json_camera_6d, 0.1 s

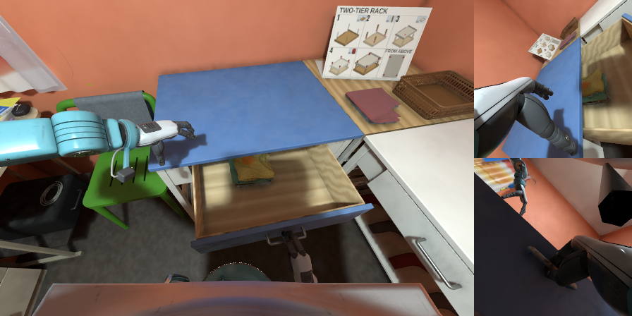R 158 247 549, -18 -56 81, -7 -81 -58, 0, tips 15 42 123, 21 48 124, 5 46 122. L -172 -28 498, 8 39 92, -69 69 -23, 96, tips 15 12 123, 22 -105 124, 4 -106 126. Base. Head 0 55. Camera 1289, 0 -57 -82
{"right": {"position": [0.158, 0.247, 0.549], "rotation": [-0.981, 0.159, -0.112, -0.066, -0.813, -0.578], "gripper": 0.000, "thumb": [0.015, 0.042, 0.123], "index": [0.021, 0.048, 0.124], "middle": [0.005, 0.046, 0.122]}, "left": {"position": [-0.172, -0.028, 0.498], "rotation": [0.719, 0.615, -0.322, -0.690, 0.687, -0.227], "gripper": 0.096, "thumb": [0.015, 0.012, 0.123], "index": [0.022, -0.105, 0.124], "middle": [0.004, -0.106, 0.126]}, "base": [0.000, 0.000, 0.000], "head": [-0.001, 0.960]}

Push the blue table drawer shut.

{"right": {"position": [0.152, 0.222, 0.564], "rotation": [-0.981, 0.158, -0.112, -0.065, -0.814, -0.577], "gripper": 0.000, "thumb": [0.020, 0.072, 0.107], "index": [0.018, 0.028, 0.114], "middle": [0.005, 0.041, 0.119]}, "left": {"position": [-0.172, -0.028, 0.498], "rotation": [0.719, 0.615, -0.323, -0.690, 0.687, -0.227], "gripper": 0.096, "thumb": [0.015, 0.012, 0.123], "index": [0.022, -0.106, 0.124], "middle": [0.004, -0.107, 0.125]}, "base": [0.000, 0.000, 0.000], "head": [-0.001, 0.959]}
